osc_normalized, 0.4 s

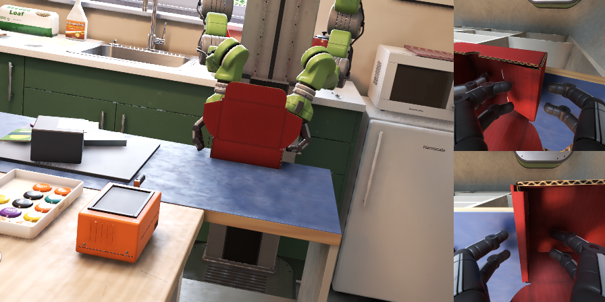R 472 -97 17, 17 0 -99, -3 100 -1, 66, tips 18 -41 142, 18 41 142, -18 41 143, -18 -41 143. L 440 64 43, 29 -28 -92, -3 95 -30, 50, tips 18 32 131, 18 -34 131, -18 -32 131, -18 31 130. Base. Camera 1889 56 452, -95 -8 -29, -13 98 14

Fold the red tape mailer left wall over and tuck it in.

[0.000, 0.000, 0.000, 0.000, 0.000, 0.000, -0.33, 0.000, 0.000, 0.000, 0.000, 0.000, 0.000, 0.000, 0.000, 0.000, 0.000, 0.000, 0.000, -0.003, 0.059, -0.080, 0.387, -0.020, 0.007, 0.19, 0.000, 0.000, 0.000, 0.000, -0.002, 0.000, 0.000, 0.000, 0.000, 0.000, 0.000, 0.000, 0.000, 0.000, 0.000]
